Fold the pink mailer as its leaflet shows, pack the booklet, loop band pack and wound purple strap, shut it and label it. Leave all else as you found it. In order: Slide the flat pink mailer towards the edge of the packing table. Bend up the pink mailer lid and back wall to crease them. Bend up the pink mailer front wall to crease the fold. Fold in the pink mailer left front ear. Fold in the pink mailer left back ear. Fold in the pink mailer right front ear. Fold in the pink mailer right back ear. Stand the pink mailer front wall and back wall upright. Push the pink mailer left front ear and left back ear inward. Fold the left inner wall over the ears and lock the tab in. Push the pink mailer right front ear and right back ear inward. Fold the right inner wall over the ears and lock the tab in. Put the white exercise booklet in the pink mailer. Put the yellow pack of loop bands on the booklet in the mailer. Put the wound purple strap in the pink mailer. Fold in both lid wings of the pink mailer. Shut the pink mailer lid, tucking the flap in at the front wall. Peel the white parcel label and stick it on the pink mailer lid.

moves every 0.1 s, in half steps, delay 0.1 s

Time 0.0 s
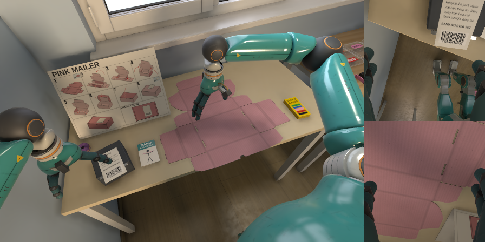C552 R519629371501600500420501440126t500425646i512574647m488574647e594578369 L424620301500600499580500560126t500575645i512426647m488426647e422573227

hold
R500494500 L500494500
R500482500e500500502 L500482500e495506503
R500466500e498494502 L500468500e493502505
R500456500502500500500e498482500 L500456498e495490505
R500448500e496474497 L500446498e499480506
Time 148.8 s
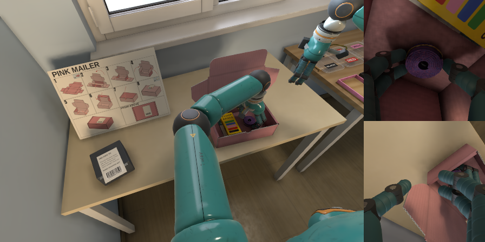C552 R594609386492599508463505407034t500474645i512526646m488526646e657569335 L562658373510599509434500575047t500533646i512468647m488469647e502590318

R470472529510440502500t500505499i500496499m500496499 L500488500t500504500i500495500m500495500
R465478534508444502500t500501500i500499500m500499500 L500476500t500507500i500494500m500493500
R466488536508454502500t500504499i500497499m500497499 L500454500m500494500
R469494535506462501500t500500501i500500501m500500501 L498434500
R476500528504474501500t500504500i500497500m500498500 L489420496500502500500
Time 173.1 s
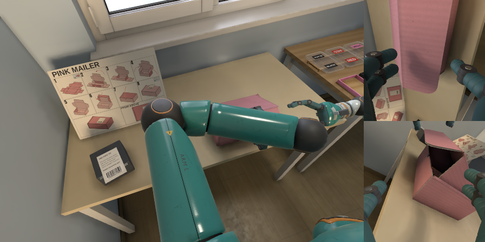C552 R599642359402511483479438576104t500439646i512560647m488560646e679622299 L553627342482573566519568429072t500545645i512456646m488456646e487575313

L546512505e561496510
L514504501504500501500e516500503
hold
R500500500
hold
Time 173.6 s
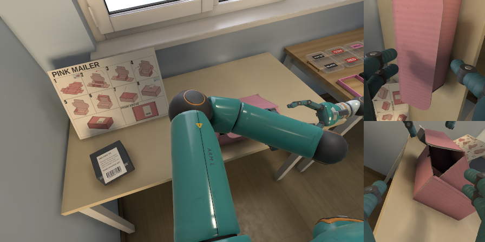C552 R598643358402511483479438576104t500439646i512560647m488560646e679622299 L561629344480567572517574435072t500545645i512456646m488456646e502573316

hold
L498504510
L495512526500502498500
L491514535
L489508536
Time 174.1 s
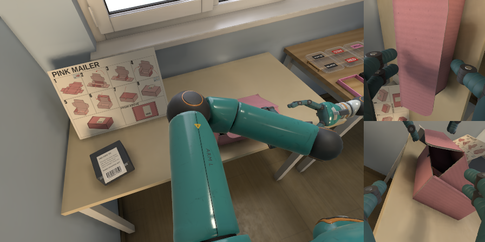C552 R599643359402511483479438576104t500439646i512560647m488560646e679622299 L561631347481567572517574435072t500545645i512456646m488456646e500573316

L486498532
L481490525
L474482517e473478495
L470476508
L469470502498500500500
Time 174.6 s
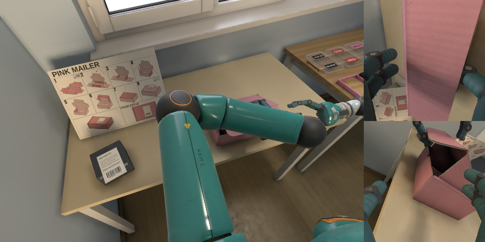C552 R599643359402511483479438576104t500439646i512560647m488560646e679622299 L555629354481567572517574435072t500545645i512456646m488456646e495571315

L469466500
L475462505496500499500
L482456511492500498500
L486450518490500498500
L489446524489500496500e484460489
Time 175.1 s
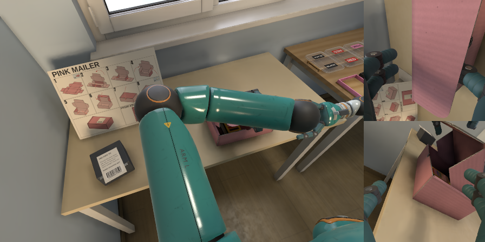C552 R599643359402511483479438576104t500439646i512560647m488560646e679622299 L549619356482570569518571432072t500545645i512456646m488456646e486565312

R496502499 L490448529487500495500
R492504498 L492452529487500495500
R480506496 L493464525488500498500
R469506494 L494472519492500498500
R457510491 L495482513496500499500
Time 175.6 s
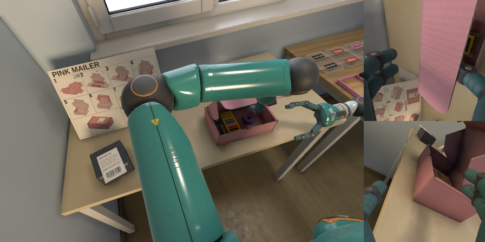C552 R596643358402511483479438576104t500439646i512560647m488560646e678622299 L546607362484578560520562424072t500545645i512456646m488456646e483557310

R449512488
R445510487
R445506487e487512504 Lt500500501
R459502490e491508502
Re496504499
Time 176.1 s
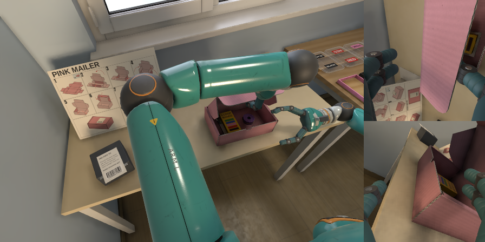C552 R582646355402511482479438576104t500439646i512560647m488560646e674626299 L546605364484579559520561424072t500545646i512456646m488456646e483556310

R498500500500502502500
Lt500499499
R500500500500500500500
R499504506498500500500
R497510514496500499500
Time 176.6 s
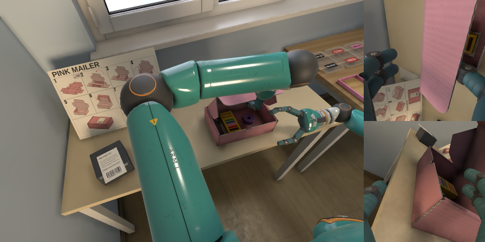C552 R581646354402511483480438576104t500439646i512560647m488560646e673627299 L546605364484579560520562424072t500545645i512456646m488456646e483556310

R495512517494500499500
R495512513
R498510508496500499500
R499508504
R500508502
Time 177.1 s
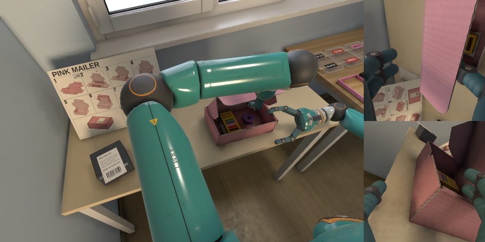C552 R580649358402511483480442579104t500439646i512560647m488560646e669628302 L546605364484579560520562424071t500545645i512456646m488456646e483556310

R500508500
R500508498
R500508498500500498500
R502508500m500498501
hold
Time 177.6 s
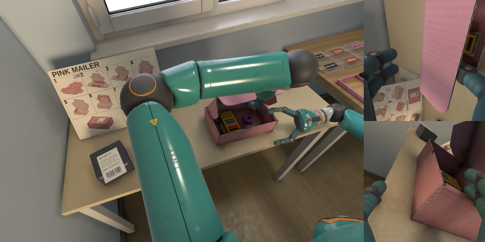C552 R580650358402511483479441578105t500439646i512560647m488563646e669628302 L546605363484579560520562424071t500545645i512456646m488456646e483556310

R500506500498500500500
Rm500495501
Lt500499500i500501500m500501500
Rm500494502 L505498487494500499500t500498500
R502508500m500493502 L511496464488500498500t500495500i500504500m500504500
R502510500 L515494456479500494500i500504500m500504500
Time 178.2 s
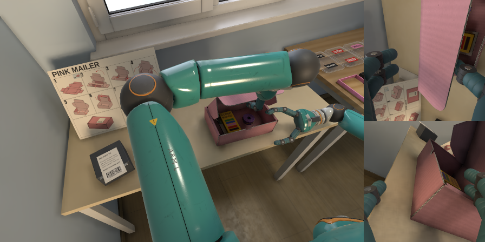C552 R580650358402511482479440578106t500439646i512560647m488563646e669628302 L547605361485581557521559422070t500544645i512457646m488457646e483556310

Rm500492501 L511494467471500492500i500503500m500503500
R500510500 L501496496463500491500t500493500i500506500m500506500e502498500
R500512500m500491502 L495502524459500490500t500500501i500501500m500501500
Rm500491502 L491514535465500489500t500501500
Rm500490502 L491534533475500493500t500503500
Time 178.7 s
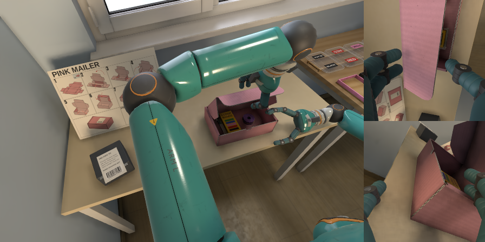C552 R580651358402511482480440577106t500439646i512560647m488564646e668628302 L548605358492595530525531408059t500538646i512462647m488462646e484555310

L493548527485500495500
R502512500m500489502 L494560519490500498500
Rm500488502 L493560523490500498500
L491556535485500495500e520526510
Rm500487502 L487544544479500494500
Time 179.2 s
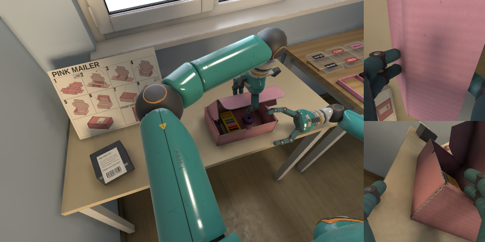C552 R580651358402511483480439577106t500439646i512560647m488563646e668629302 L546619365496599516526517405063t500540645i512461646m488461646e487564313

L486534548477500493500
R502512500m500487502 L488534538476500495500t500495500i500505500m500505500
Rm500486502 L491530523480500496500t500490500i500512500m500512500
L497526505477500493500t500487500i500517500m500517500
R502514500m500486502 L500528492463500491500t500489500i500516500m500516500
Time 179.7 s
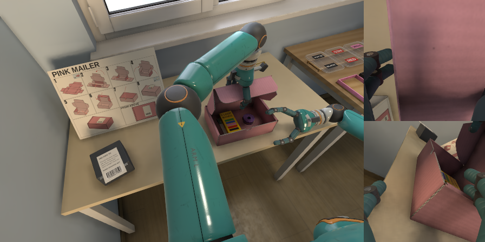C552 R580650358402511482480439577105t500439646i512560647m488562646e668628302 L544623374500600502526502403072t500541645i512453646m488452646e496568315

R502514500 L501532486463502493500t500490499i500515500m500515500
hold
Rm500486503
L500526488482500496500
Rm500485503
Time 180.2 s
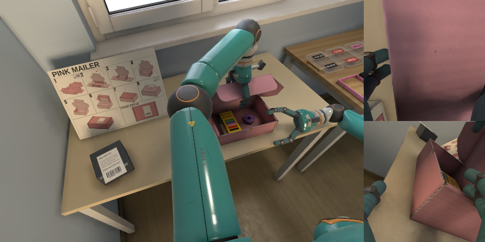C552 R580650358402511482480439577105t500438646i512560647m488562646e668628302 L544623373503600492526491404071t500537644i512449645m488448645e501569316

R502512500 Li500518501m500518501
L500524490t500497500i500509501m500509501
Rm500485502 L500520492486500497500t500501500i500500501m500500501
L499516494488500498500t500502500i500499500m500499500
L498508498490500498500t500503500i500499500m500499500
L500500502494500499500t500503500i500499500m500499500
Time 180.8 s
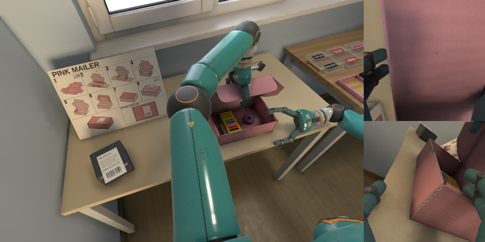C552 R580650358402511483480439577105t500439646i512560647m488561647e668629302 L544624373504599490526490404077t500539644i512445645m488445645e501570316

L500496502498500500500t500514501i500495501m500495501
L500490502502500500500t500518501i500494502m500495502
L500482502504500501500t500517501i500497502m500497502
L500472500505500503500t500511500i500503501m500503501
L501460496507500504500t500506500i500507500m500506500
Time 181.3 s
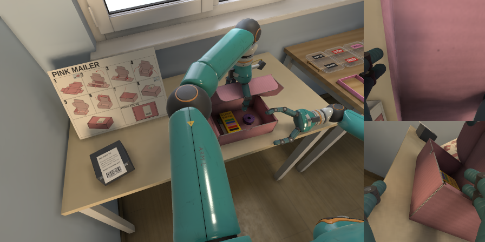C552 R580650358402511483480439577104t500439646i512560647m488560646e668628302 L544622373503600492526491404102t500557645i512438646m488439646e501568316

L502448490507500504500t500502500i500507500m500507500
L501436486507500504500t500496500e481460492
L501426486508500502500t500494501e482454490
L499420485504500501500t500494500e490454490
R502510498 L493422484504506503500t500496500
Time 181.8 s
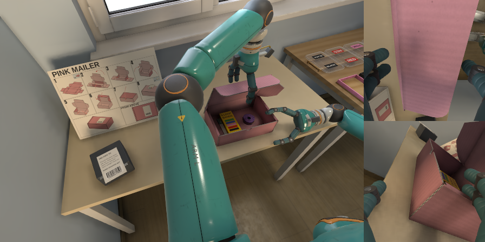C552 R580650358402511483480439577104t500439646i512560647m488560646e668629302 L544607370500600499526499403096t500559645i512446646m488446646e496559314

R502506498 L483430484505514507500t500500501i500502500m500502500
R507496497496500497500m500487502 L465450481508528512500t500494500i500510500m500510500
R509484498498500498500m500488502 L447466477515544519500t500489500i500513500m500513500
R516476501500500498500m500491501 L434480475518554524500i500513500m500513500
R529474506m500497501 L430486474519558526500t500492500i500512500m500513500
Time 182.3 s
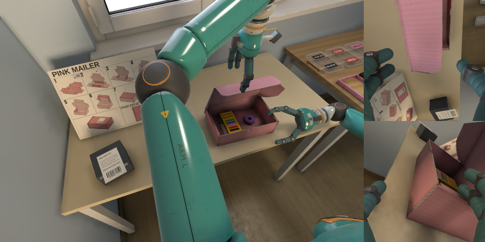C552 R581648358402512482479440577100t500439646i512560647m488552648e670627301 L537590366492599508505509400080t500551646i512454646m488454646e489550311

R541474510506498499500m500508499 L432496474521560527500t500495500i500512500m500512500e420488460
R546476513513496494500t500501500m500507499 L438502473521562527500t500494500i500511500m500511500
R542472514529492489500t500510500i500492500m500495498 L444510473519562526500t500493500i500505500m500505500
R532470514546486483500t500514500i500489500m500493499e521454518 L452518474519560526500t500488500i500504500m500504500
R524468515560482477500t500513500i500489500m500491499e523448519 L458524477521560527500t500499500i500501500m500501500
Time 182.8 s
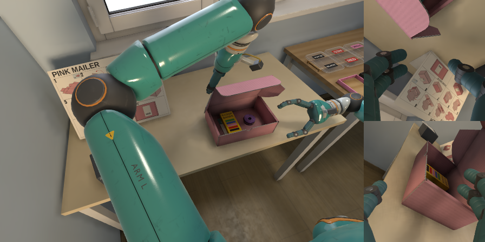C552 R591642360403518481474432569097t500441646i512559647m488553648e675622302 L519589359481592535448521418054t500540645i512469646m488470646e467548299

R520466512568480475500i500489500m500489500e526448515 L460524478521560527500t500497500i500505500m500505500
R518466510571480473500t500504500i500489500m500489500 L458526475519562526500t500496500i500502500m500501500
R518462512571480471500t500504500i500489500m500488500 L458524475519562526500t500495500i500501500
R512464513571480473500t500506500i500488500m500488500 L467528481521560527500t500495500
R506464513573480474500t500508500i500488500m500495500 L478536487521560527500i500502500m500502500
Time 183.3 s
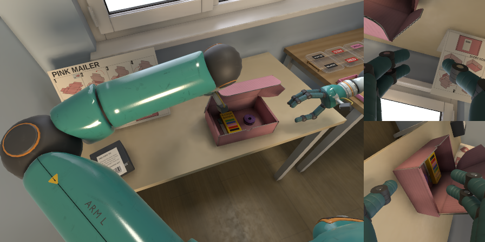C552 R597633364415551487448416512067t500455646i512541647m488537647e682608306 L508595353489578561408515465043t500532646i512473646m488472646e448552282

R497468514571480473500t500511500i500494500m500495500 L495546495521560529500t500494498i500505499m500505499
R489466516571482473500t500512500i500494500 L511556504521560527500t500499500i500499500m500499500
R482466519571480473500t500502499i500497499m500496499e511464504 L520560510520558524500m500498500e484524476
R480466518571480473500t500504499i500492499m500494499 L522556511518552522500m500497501
R482468519571480473500i500499500m500498500 L517542507513540517500
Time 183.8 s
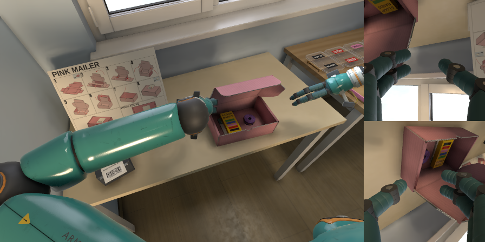C552 R596624369431571514433445450044t500468646i512530647m488529647e686598307 L508608353512564576402493521038t500528645i512473646m488473646e439559269

R482470517573480474500t500507499i500497499m500497499 L511528504508524512500
R482468519573480474500t500502500i500502500m500502500 L505512503503512505500
R480468518571482473500i500501500
R485478513553486480500t500499501 L500500502500500500500
R495490505524494493500
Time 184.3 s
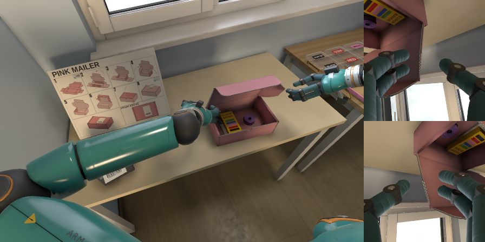C552 R591615375442565550440507421038t500471645i512527646m488526646e687594307 L511614354523560576410482541040t500529646i512472646m488472647e438562268

L500500500
hold
R500502500500500500500t500501500 Lt500499500m500501500
R495508505t500505500i500496500m500496500 L503508507t500495500i500505500m500505500
R490520508502500500500t500505500 L507518518502502500500
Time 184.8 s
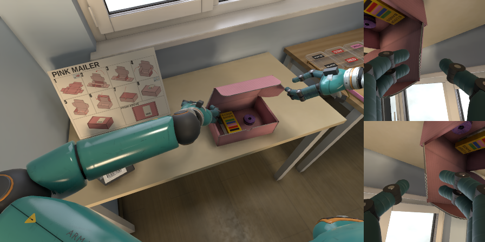C552 R591614376443561555442518420039t500471646i512528646m488527646e688594307 L511614354522560577410482540040t500529646i512472646m488472647e438562268

R485526513504498501500t500505500i500496500m500496500 L510524522504502501500t500495500m500505500
R485528513504498503500t500505500i500496500m500496500 L512526523504502501500t500495500i500504500m500505500
R485522513504500503500t500505500i500496500m500496500 L510522522t500495500i500504500m500505500
R486520511t500505500i500496500m500496500 L508520520t500495500i500504500m500505500
R487516514502500500500t500505500i500496500m500496500 L506516520502500500500t500495500i500504500m500505500
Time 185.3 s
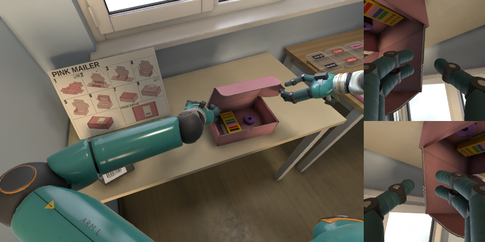C552 R587620379442559556443519420026t500479646i512522646m488522646e684599308 L514620360523559578411481541026t500521645i512478646m488479647e440567273

R487514514t500505500i500496500m500496500 L505514517t500495500i500504500m500505500
R488512510t500505500i500496500m500496500 L505512515t500495500i500504500m500505500
R490510508t500505500i500496500m500496500 L504510513t500495500i500504500m500506500
R495506507t500505500i500496500m500496500 L502506509t500495500i500504500m500506500
Rt500505500i500496500m500496500 Lt500495500i500504500m500506500
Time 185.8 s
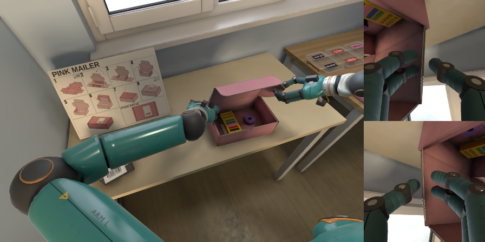C552 R584624382442558556443520420013t500486646i512516646m488516646e681603310 L515623364523558578411480541012t500514645i512484646m488486647e442570277

Rt500505500i500496500m500496500 Lt500495500i500504500m500506500
Rt500505500i500496500m500496500 L500500500t500495500i500504500m500506500
R498500500498504500500t500500499i500496500m500496500 L502500500498496498500t500499500i500504500m500501499
R494498499494510501500t500499499i500496500m500496500 L504498501497490495500i500505500
R490498498489522504500i500496500m500496500 L507498504493480493500t500500499i500505500
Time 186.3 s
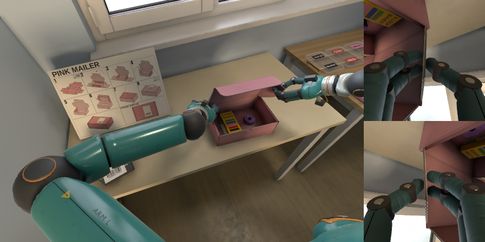C552 R583624382442559557442520421002t500492646i512511646m488510646e680603311 L515624365523558578410481540001t500509646i512490646m488491648e442571278

R486496497486536507500i500496500m500496500 L513494505490468488500i500505500
R481496494486546509500i500498500m500498500 L519494506491458486500t500496498i500500499m500503499e535508550
R479496494488550510500t500504499i500499499m500498499 L524496505493452486500t500491497i500502498m500505498
R477498493490552508500t500508497i500497498m500496498 L526496505494448487500t500488495i500504497m500507497
R473500493490554508500t500511495i500495497m500494497 L527498505496446487500i500506497m500508497
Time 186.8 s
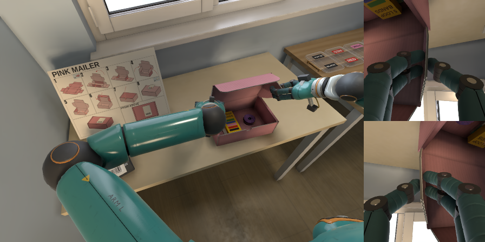C552 R580623382459562567418507443001t500489645i512507646m488507647e670609316 L519623366504563578401493511000t500509646i512493646m488492646e450573288

R474502489498550512500t500509496 L528500503504452491500
R477508483508542512500t500509496i500494498 L529506498513460494500
R484520476522528513500 L527518489527472499500
R493532472536514511500 L520530480538484505500
R500536469543506511500 L516536473543494511500e529552510
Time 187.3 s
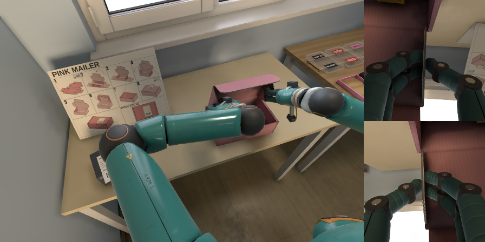C552 R575624378483556581402498480000t500491645i512506646m488507646e653619319 L525624366477556579404501471000t500508645i512492646m488493646e466582302

R501534474541500510500 L511534474541500510500e524546505
R500526480529498508500 L508524481529502508500
R500516488516498503500 L504514489517502505500t500491496m500505498
Rt500504498i500497499m500498499 Lt500496498i500504499m500502499
R500504498502500498500t500499500i500501500m500501500 Lt500501500i500501500m500499500
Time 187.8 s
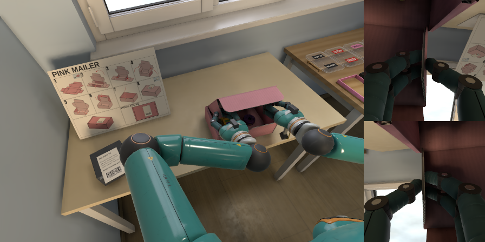C552 R575630373481529594402495482000t500491645i512507646m488506646e659629307 L527630360472529592405504470000t500508645i512492646m488493646e471593303

Rt500498500i500502500m500502500 L502500500t500502500i500498500m500498500
Rt500498500i500503500m500503500 L502500500500500500500t500502500i500497500m500497500
Rt500497500i500504500m500505500 Lt500503500i500495500m500496500
Rt500494499i500508500m500509500 Lt500507499i500492500m500492500
Rt500493499i500508500 Lt500507499i500494500m500492500
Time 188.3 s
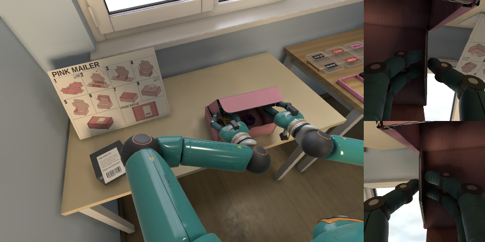C552 R575631372481528594402496482006t500486646i512509646m488509646e659630307 L527630360472528592405504470006t500513646i512489646m488490646e471594303

Rt500494500m500506501 Lt500506498
Lt500503499
Rt500501500 Li500499500
R500498498 L500500498
R502498492t500503500 L502498492t500499500
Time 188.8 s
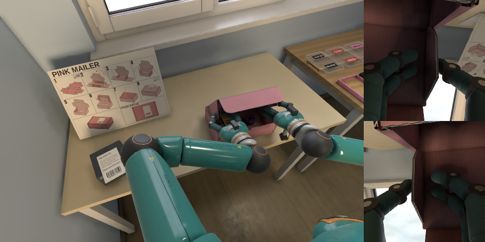C552 R575631373481528594402496482021t500479645i512517646m488517647e659630307 L527630360472528592405504470022t500522645i512483646m488483646e471593303

R506494481 L504496480t500498500
R511490465 L509492465t500497500
R512490462 L510490461
R509492465 L509490465t500497500
R506490471t500502500 L506490469t500497500
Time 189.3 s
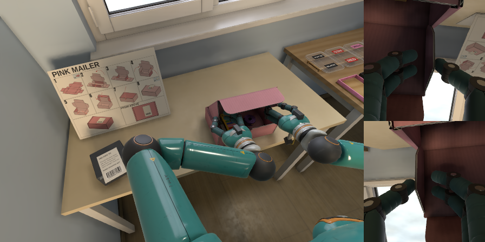C552 R577629366481528594402496482019t500480646i512517646m488517647e660631305 L529629354473528592405504470021t500521645i512483646m488483646e472595303

R506490471 L512492470t500497500e507522497
R508492471 L516494471500502500500t500497500e499588463
R507494477 L505494476500500500500e492610445
Rt500503499 Le495564462
L496498499
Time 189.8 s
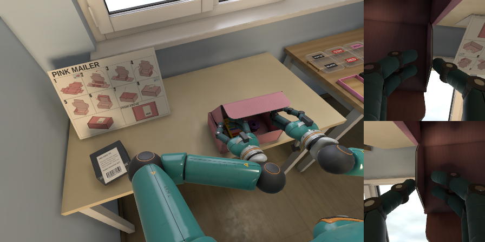C552 R579627359481528594402496482019t500481646i512517646m488517647e662632303 L531627346473529592405504470019t500519646i512483646m488483646e472609297

hold
Rt500502499 Lt500498499
hold
L500500500
R498500500 Lt500499499
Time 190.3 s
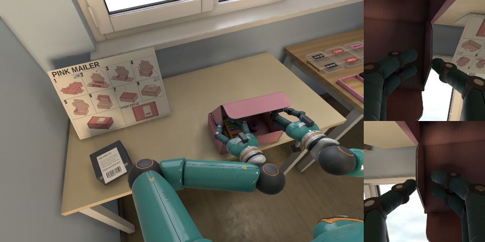C552 R579627359481528594402496482018t500482645i512517646m488517647e662632303 L530626346473528592405504470018t500518645i512483646m488483646e472611295

hold
R498500500
hold
Lt500499500
Rt500497499i500504500m500505500 Lt500505500i500495500m500495500
R504500501t500487499i500513500m500513500 L494500499t500515500i500487500m500487500
R510500502t500476499i500521501m500520500 L490500498t500526499i500479500m500479500
